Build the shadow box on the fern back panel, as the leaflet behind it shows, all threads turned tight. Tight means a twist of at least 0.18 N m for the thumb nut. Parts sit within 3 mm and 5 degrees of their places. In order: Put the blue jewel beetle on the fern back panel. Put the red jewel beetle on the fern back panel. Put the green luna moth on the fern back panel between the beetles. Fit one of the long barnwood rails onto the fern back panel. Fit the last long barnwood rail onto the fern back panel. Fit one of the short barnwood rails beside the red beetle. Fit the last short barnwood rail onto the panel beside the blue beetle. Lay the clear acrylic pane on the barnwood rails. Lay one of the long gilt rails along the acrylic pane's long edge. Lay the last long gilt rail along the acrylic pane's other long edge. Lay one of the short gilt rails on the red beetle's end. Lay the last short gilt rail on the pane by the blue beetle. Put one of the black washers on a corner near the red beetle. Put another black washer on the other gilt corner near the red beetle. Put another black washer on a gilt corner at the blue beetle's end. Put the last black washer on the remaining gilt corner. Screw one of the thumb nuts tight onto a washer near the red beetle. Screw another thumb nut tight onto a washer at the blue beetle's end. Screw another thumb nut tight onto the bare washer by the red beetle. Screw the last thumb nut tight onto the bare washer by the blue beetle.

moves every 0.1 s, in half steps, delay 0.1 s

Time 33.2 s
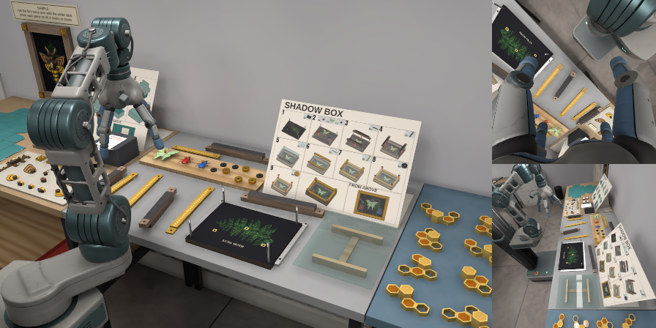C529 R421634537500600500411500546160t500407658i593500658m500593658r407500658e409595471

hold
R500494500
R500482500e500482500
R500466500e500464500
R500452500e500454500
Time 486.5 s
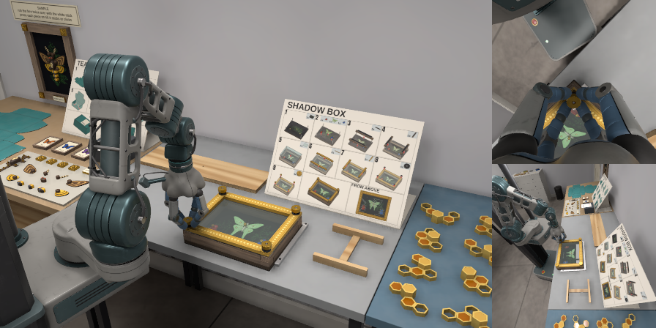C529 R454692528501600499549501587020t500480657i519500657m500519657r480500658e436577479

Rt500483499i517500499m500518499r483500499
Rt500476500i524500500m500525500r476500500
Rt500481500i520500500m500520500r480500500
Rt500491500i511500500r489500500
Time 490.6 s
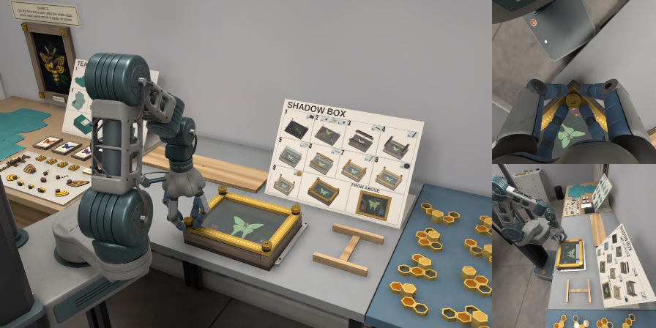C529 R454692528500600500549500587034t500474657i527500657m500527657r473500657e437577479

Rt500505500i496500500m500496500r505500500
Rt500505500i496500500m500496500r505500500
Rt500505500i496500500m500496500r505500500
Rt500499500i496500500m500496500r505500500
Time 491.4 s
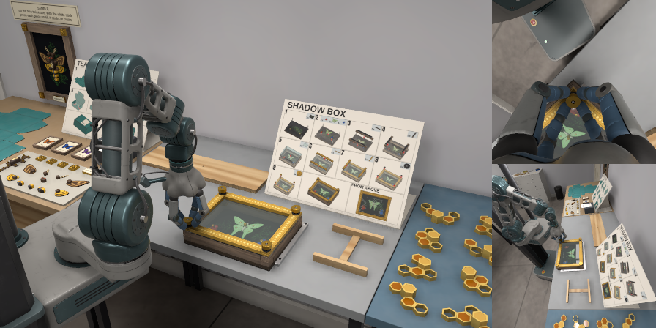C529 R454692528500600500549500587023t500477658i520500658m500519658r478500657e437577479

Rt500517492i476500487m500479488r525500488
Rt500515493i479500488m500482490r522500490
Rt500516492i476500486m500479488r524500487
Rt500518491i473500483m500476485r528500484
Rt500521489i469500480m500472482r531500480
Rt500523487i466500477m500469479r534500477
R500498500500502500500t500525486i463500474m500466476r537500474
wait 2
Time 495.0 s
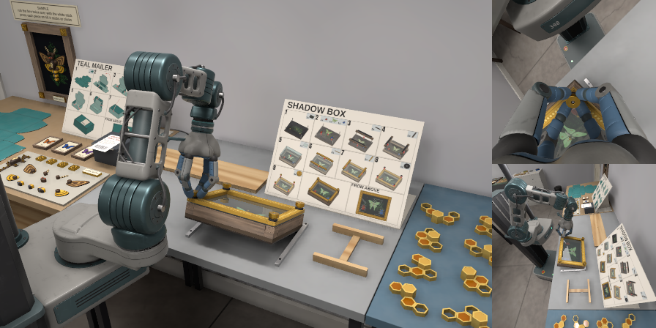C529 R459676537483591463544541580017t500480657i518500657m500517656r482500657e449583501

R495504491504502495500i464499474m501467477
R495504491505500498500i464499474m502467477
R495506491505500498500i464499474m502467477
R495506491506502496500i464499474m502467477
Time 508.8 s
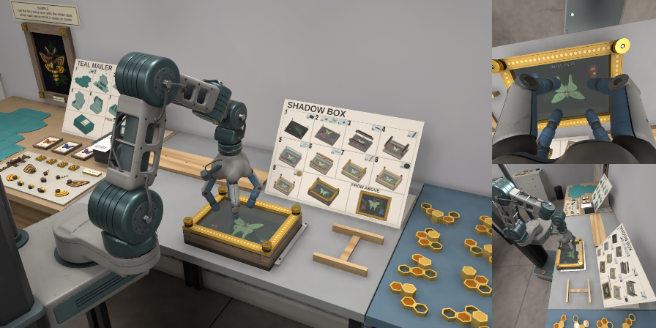C529 R486685534499600499483501599070t500455657i544500658m500545657r456500657e450579485

R524500503501484498500
R509500499501494498500
R502500501
hold
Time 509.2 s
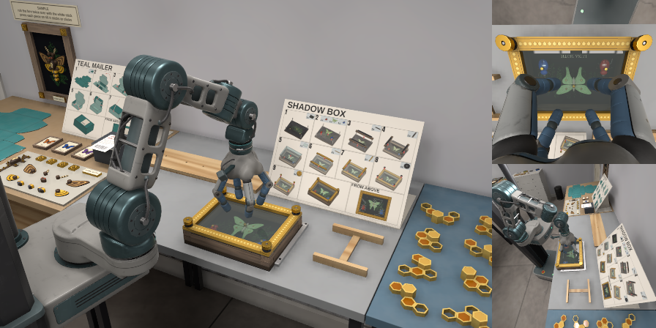C529 R491685534500600500473500596070t500455657i544500658m500545657r456500657e453581487

R496500500500502500500t500506500i493500500m500494500r506500500
R480500496500512500500t500512500i487500500m500488500r512500500
R459500494500524500500t500512500i487500500m500488500r512500500
R435500489500538500500t500511500i493500500m500488500r511500500
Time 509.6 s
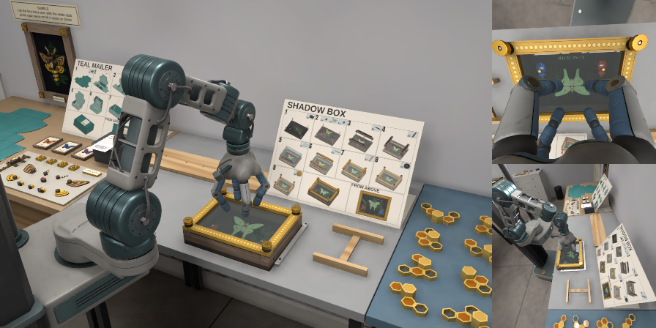C529 R487685534500600500481500598051t500465658i535500658m500536658r465500657e450580485

R417502486500550500500t500507498i489500496m500490497r510500497
R407502484500556500500t500503500i496500500m500496500r504500500
R405502483500556500500t500506497i488500496m500490496r510500496
R409504485499554502500t500513495i481500492m500481492r519500492
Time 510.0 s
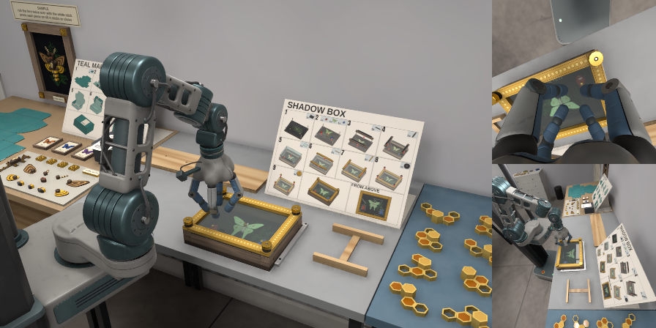C529 R471685531501600500515500599037t500472657i527500656m500528656r472500656e444578481

R417508486501550503500t500502499i497500499m500497499r503500499
R435516489501540503500t500495503i508500504m500507504r493500504
R456524491499526502500e484504502
R480528496499514502500i508500503m500508503
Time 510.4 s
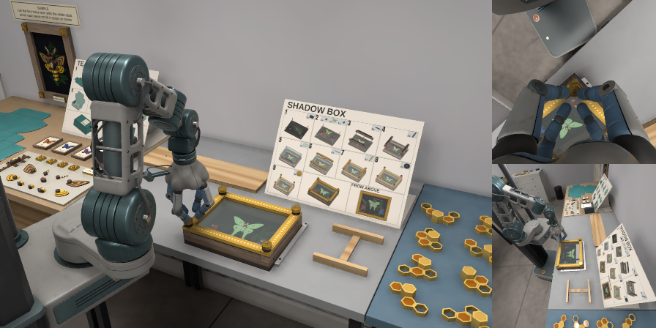C529 R455688528501600500546500589030t500474656i523500656m500523656r477500655e437576476

R494526500
R500518500
Rr499500500
hold
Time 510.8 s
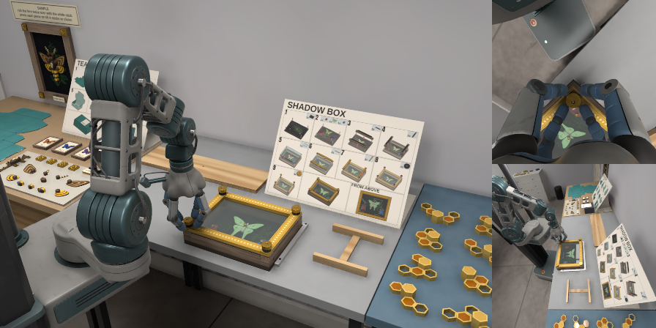C529 R454692528500600500549500587038t500472657i528500657m500528657r472500658e437577479

hold
hold
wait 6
Rt500505500i495500500m500496500r505500500
hold
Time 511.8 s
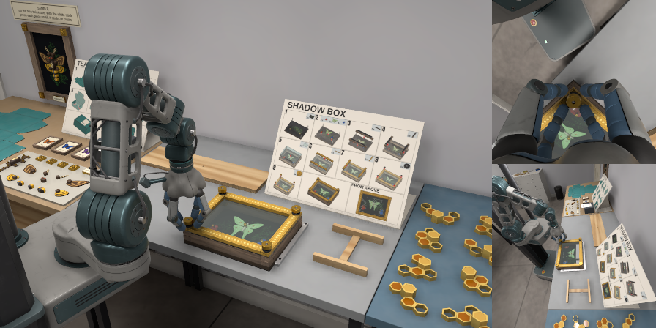C529 R454692528500600500549500587038t500472657i528500657m500529657r472500658e437577479

Rt500505500m500496500r505500500
Rt500505500i495500500m500496500r505500500
Rt500505500i495500500m500496500r505500500
Rt500503500m500496500r505500500
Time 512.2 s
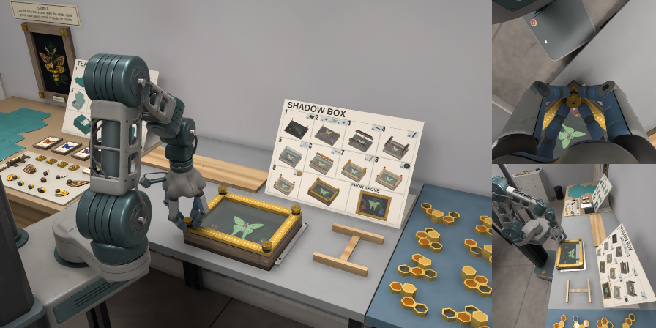C529 R454692528500600500549500587028t500477658i523500657m500524657r477500658e437577479

Rt500500499i495500500m500495500r506500500
Rt500499499i500500499r500500499
Ri500500499m500495500r500500499
Rt500510496i486500493m500488494r515500493
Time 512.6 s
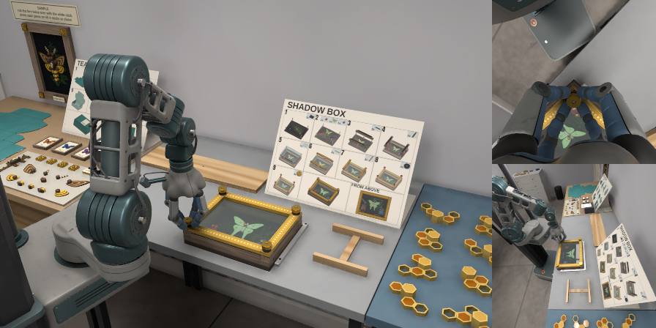C529 R454692528500600500549500587023t500478657i521500658m500520658r479500658e437577479

Rt500520490i471500484m500475485r530500483
Rt500528484i461500474m500465474r540500473
Rt500526485
R499498502500500500500
hold
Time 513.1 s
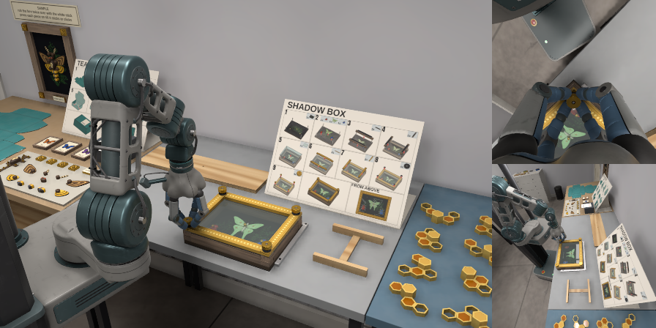C529 R454692528500600500548500587018t500481657i519500657m500518657r482500657e437577479

hold
hold
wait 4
R501496503496502500500
R500492504491502501500
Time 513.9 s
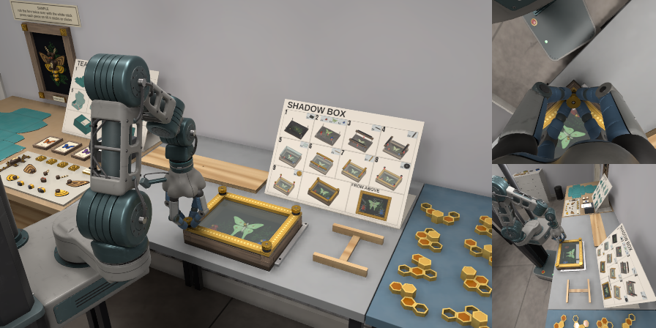C529 R454692528500600499548500588018t500481657i519500657m500517657r482500657e437577479

R502486505488502502500
R502480505488500502500
R502480505488500504500
R502480505490500503500
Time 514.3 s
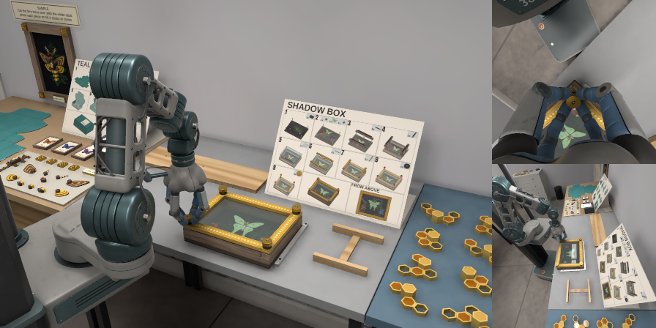C529 R454690529498600490548509587018t500481657i518500657m500517657r482500657e439578483

hold
R500492500497500501500
hold
Ri464499475m500466475r538499473
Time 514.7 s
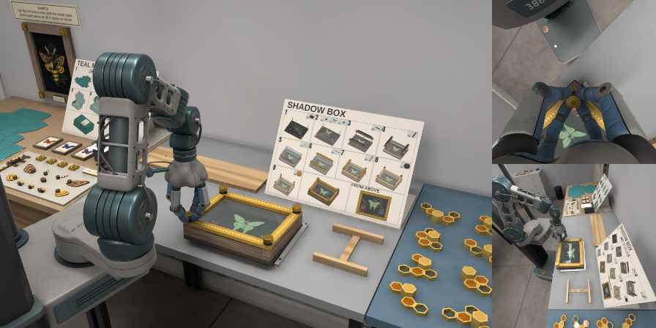C529 R455688529497599488548512587018t500481657i518500657m500517657r482500657e439578484

R499494502
R504478510490502504500
R511458522476502512500i464499475r538499473
R515446532469500518500i464499475r538499473
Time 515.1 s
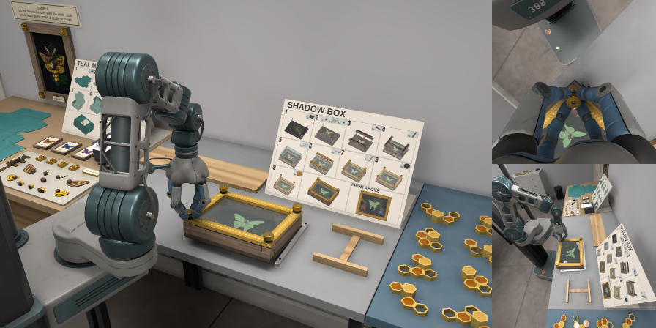C529 R455686530495598483548517586018t500481657i518500657m500517657r482500657e440578485

R518444535467500517500i464499475r538499473
R516454530472500515500t500524486i464499475m500465474r538499472
R512468524481500510500i464499475r538499472
R507480514487500506500i464499475r538499472
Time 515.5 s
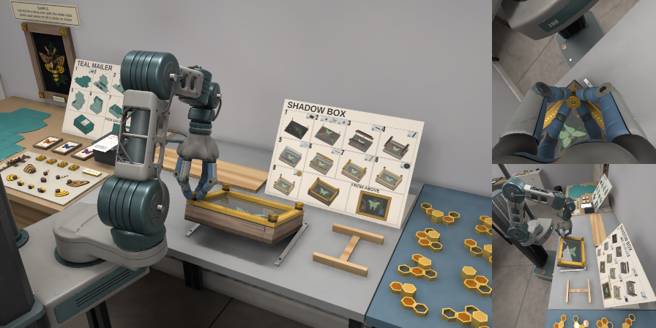C529 R459676537484592463545540580018t500481657i518500657m500518657r482500657e448582499

R504488506i464498475r538499472
R501494503497500501500i464498475r538498472
Ri464498475r538498472
Ri464498475r538498472
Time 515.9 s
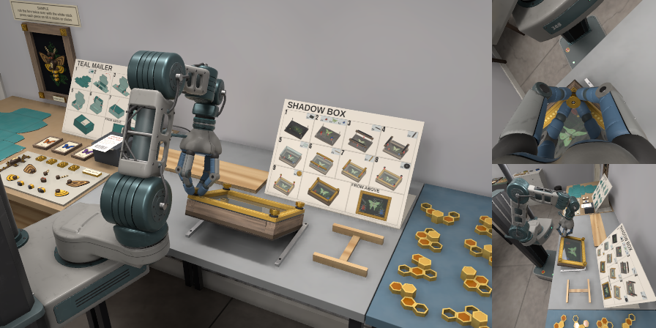C529 R459674538482590460543544579018t500481657i518500657m500517657r482500657e451583503

Ri464498475r538498472
Ri464498475r538498472
R496502494503500497500i464498475r538498472
R492510488509500495500i464498475r538498472
R489516480515502491500i464498475r538498472
